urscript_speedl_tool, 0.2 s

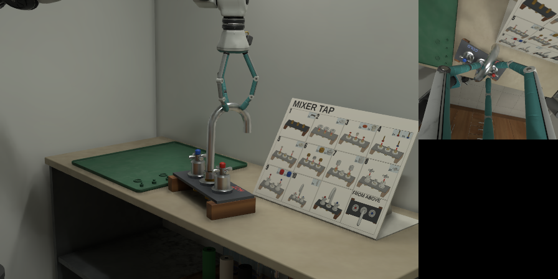R 63 308 1662, 0 100 0, 45 0 -89, 42, tips 0 -28 200, 24 14 200, -24 14 200. Base. Camera 571, 0 24 97, 100 -1 0

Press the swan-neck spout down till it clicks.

speedl(in_tool([0.000, -0.002, -0.076, 0.00, 0.00, 0.00]), a=5)
rq_move(193)
set_thumb([0.000, 0.000, 0.000])
set_index([0.000, 0.000, 0.000])
set_middle([0.000, 0.000, 0.000])
set_base([0.000, 0.000, 0.00])
